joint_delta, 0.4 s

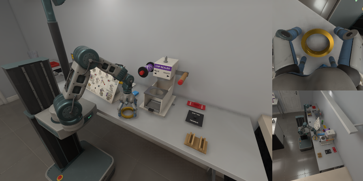R joints 14 -83 23 111 0 45 -96, 357 300 43, 0 0 -100, -96 27 0, 135, tips 0 -76 157, 77 0 157, 0 78 158, -77 0 157. Torso joints 592. Base. Camera 757 -292 647, -42 75 -52, 87 50 2

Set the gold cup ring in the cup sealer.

R500500520506500473500486t500508500i492500500m500494500r508500500 B500500500
